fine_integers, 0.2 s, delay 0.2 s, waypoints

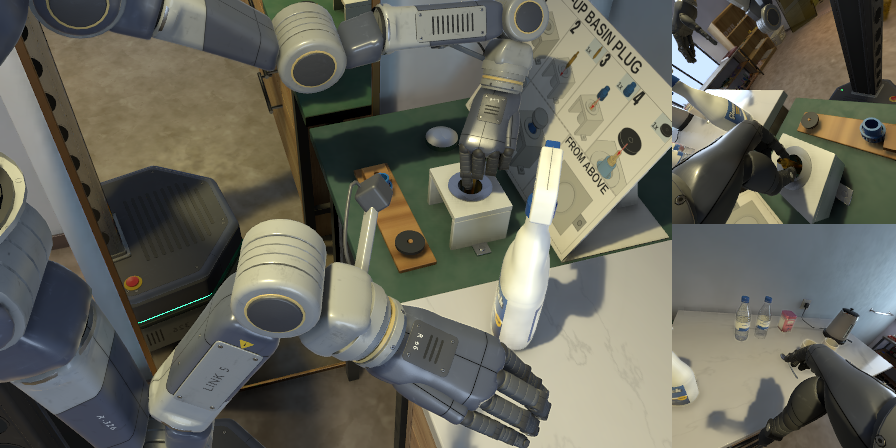R 473 -214 271, 29 23 -93, 86 -49 14, 96, tips 15 -12 123, 21 106 124, 4 106 125, -13 107 122, -28 104 102. L 569 234 97, 0 0 -100, 41 91 0, 4, tips 17 -35 124, 16 -61 125, 7 -45 63, -10 -42 56, -22 -42 51. Base. Camera 349 -560 866, 1 68 -73, 100 -5 -4
47330,-21355,27050,-26022,-15639,-5738,9600,1497,-1207,12305,2111,10565,12424,396,10632,12532,-1253,10669,12163,-2814,10436,10223,56912,23401,9661,6589,30700,-10,358,1667,-3465,12435,1611,-6136,12531,691,-4510,6280,-1030,-4239,5594,-2183,-4180,5091,0,0,0

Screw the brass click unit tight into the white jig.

47392,-21349,27022,-26019,-15637,-5747,9600,1492,-1200,12307,2112,10562,12425,393,10631,12533,-1256,10666,12164,-2816,10434,10224,57049,23329,9733,-3464,31217,31,708,1567,-3165,12435,1511,-6436,12531,688,-4515,6277,-1052,-4271,5579,-2131,-4138,5183,-42,1,-1
